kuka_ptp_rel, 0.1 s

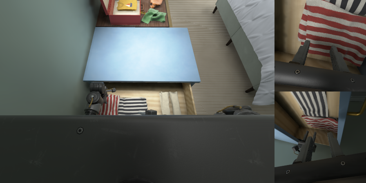R joints 25 33 -106 120 25 -47 -12, 250 -17 844, 35 61 -71, -91 4 -41, 35. L joints -1 0 -5 88 4 -86 90, 411 240 728, 3 1 -100, -100 1 -3, 48. Torso joints 875. Base. Head 0 66. Camera 110 0 1547, 41 0 -91, 0 -100 0

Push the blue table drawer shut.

R: PTP_REL {A1 -2.83, A2 0.83, A3 -1.17, A4 0.79, A5 6.19, A6 1.79, A7 -7.42}
L: PTP_REL {A1 -0.96, A2 0.28, A3 0.00, A4 3.53, A5 0.09, A6 -1.89, A7 -0.05}
L: GRIP(56.9)
